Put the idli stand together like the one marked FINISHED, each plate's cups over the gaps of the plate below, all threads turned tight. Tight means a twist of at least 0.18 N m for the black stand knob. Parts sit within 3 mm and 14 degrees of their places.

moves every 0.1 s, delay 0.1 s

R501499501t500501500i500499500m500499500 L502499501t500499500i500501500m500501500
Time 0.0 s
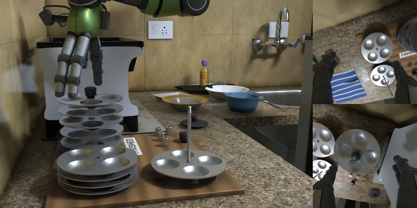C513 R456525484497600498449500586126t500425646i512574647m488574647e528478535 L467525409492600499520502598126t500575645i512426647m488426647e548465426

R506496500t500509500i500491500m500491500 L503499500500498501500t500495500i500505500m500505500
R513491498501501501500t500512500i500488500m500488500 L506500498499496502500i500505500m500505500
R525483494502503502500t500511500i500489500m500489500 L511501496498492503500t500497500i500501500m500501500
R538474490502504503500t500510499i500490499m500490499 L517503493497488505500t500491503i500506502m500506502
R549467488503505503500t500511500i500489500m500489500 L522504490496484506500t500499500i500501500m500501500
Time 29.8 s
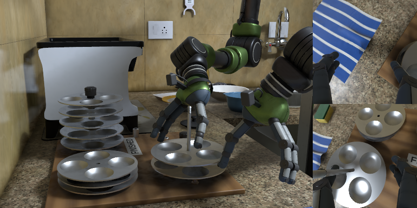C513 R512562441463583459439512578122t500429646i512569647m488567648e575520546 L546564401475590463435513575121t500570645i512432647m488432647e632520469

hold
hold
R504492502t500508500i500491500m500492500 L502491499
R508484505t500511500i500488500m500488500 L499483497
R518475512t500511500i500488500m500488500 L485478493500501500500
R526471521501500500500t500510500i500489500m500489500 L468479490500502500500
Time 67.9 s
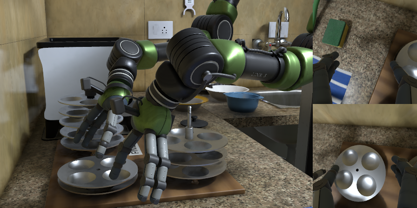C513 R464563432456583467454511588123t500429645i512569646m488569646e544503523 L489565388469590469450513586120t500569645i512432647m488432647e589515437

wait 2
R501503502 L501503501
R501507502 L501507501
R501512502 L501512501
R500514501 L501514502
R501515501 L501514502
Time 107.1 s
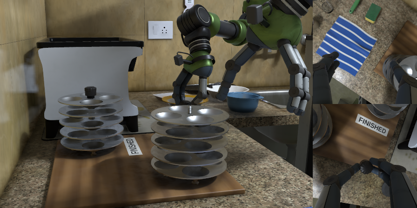C513 R522552490471596501441481578020t500482644i512519646m488519646e589499564 L541528388475594477434501575120t500569645i512432647m488432647e617499454

hold
R500494495500497500500
R500488488500493500500
R500479477500487500500
R500472467500483500500
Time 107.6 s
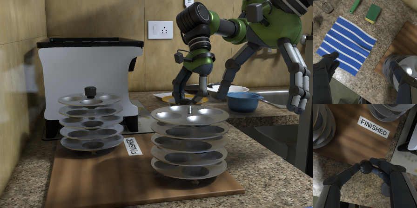C513 R521550487471596499437481576020t500482644i512519646m488519646e588499563 L541528388475594477434501575120t500569645i512432647m488432647e617499454

R499466459500479500500
R499464456500477500500
R499465454500475500500
R499468454500475500500
R499472454500475500500
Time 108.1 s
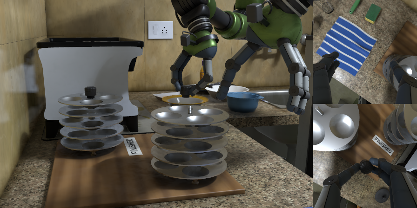C513 R521538471472596491418481554020t500482644i512519646m488519646e578498551 L541528388475594477434501575120t500569645i512432647m488432647e617499454

R499477454500475500500
R499484454499475500500
R499489454499475499500
R499494454500475499500
R499496454500476500500
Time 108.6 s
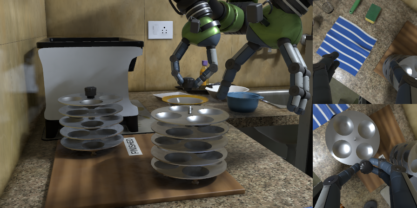C513 R520531451477596482404481523020t500482644i512519646m488519646e567493535 L541528388475594477434501575120t500569645i512432647m488432647e617499454

R499499457500477500500
R499501463499480500500
R500507474499485500500
R500511484499491500500
R501510493
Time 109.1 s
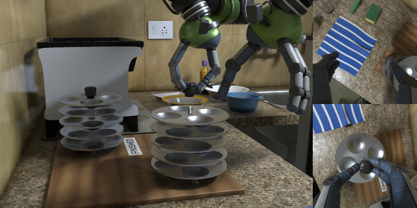C513 R519532436483596476402481496020t500482644i512519646m488519646e560485521 L541528388475594477434501575120t500569645i512432647m488432647e617499454

hold
R501502501
hold
hold
R500500501
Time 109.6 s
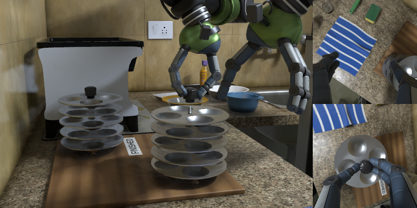C513 R520534435484596476402481494020t500482644i512519646m488519646e559484519 L541528388475594477434501575120t500569645i512432647m488432647e617499454

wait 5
R501499502
hold
Rt500513495m500486495
R501499502
hold
hold
R501500502
R501502502
R501504501501500501500
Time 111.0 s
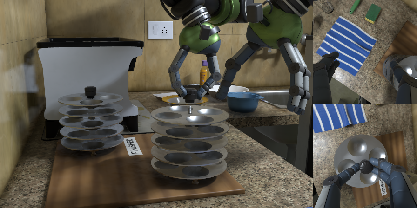C513 R519534435483596476402481494020t500482644i512519646m488519646e559484519 L541528388475594477434501575120t500569645i512432647m488432647e617499454

R501505501
R501505501
R501504501
R501504502
R501503502
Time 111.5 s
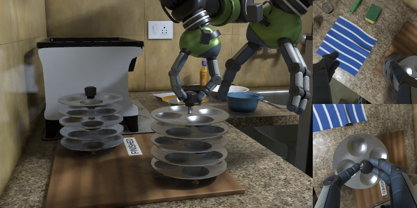C513 R519536435483596477402481494020t500482644i512519646m488519646e559484519 L541528388475594477434501575120t500569645i512432647m488432647e617499454

hold
hold
hold
R501502501
R501505501
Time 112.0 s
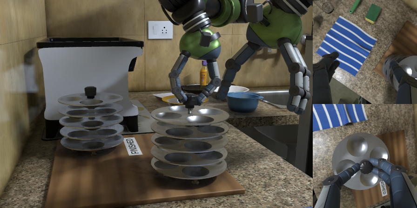C513 R520537435483596477402481494020t500482644i512519646m488519646e559484519 L541528388475594477434501575120t500569645i512432647m488432647e617499454

R501507501
R501508501499503500500
R501506500499521500500
R502504500500541500500
R502503499500557500500
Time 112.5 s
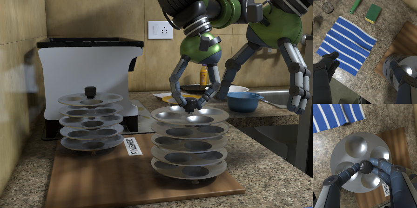C513 R519539434480596478402481504020t500482644i512519646m488519646e560485520 L541528388475594477434501575120t500569645i512432647m488432647e617499454

R502503499500565500500
R501503498499569499500
R501503499499570500500
R500503499499570500500
R500503499499570500500
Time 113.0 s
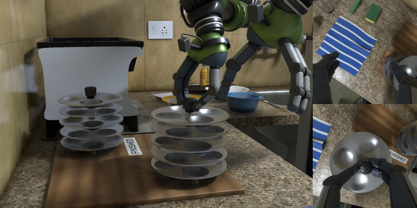C513 R519540434471596503441480579020t500482644i512519646m488519646e566488523 L541528388475594477434501575120t500569645i512432647m488432647e617499454

R500503499498570500500
R499503499498566501500
R500502500498549501500
hold
hold
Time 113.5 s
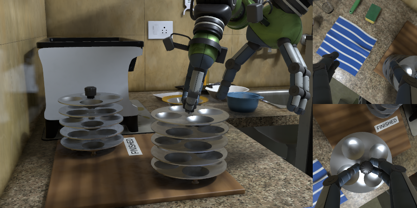C513 R519540434482596523520481596020t500482644i512519646m488519646e567486517 L541528388475594477434501575120t500569645i512432647m488432647e617499454

hold
hold
hold
R502500501t500510497i500491498m500490497
R502498501t500503499i500497499m500496499
R502497501t500499500i500501500m500501500
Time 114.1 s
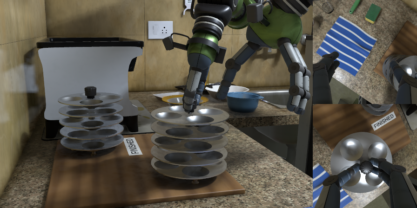C513 R519539434483596523526481595020t500482644i512519646m488519646e567485517 L541528388475594477434501575120t500569645i512432647m488432647e617499454

R502496501500496500500t500498500i500502500m500502500
R503497502500476500500t500497500i500503500m500503500
R503497504500453500500t500496500i500504500m500504500
R503498505500434500500t500491500i500509500m500508500
R502498505499425500500t500491500i500507500
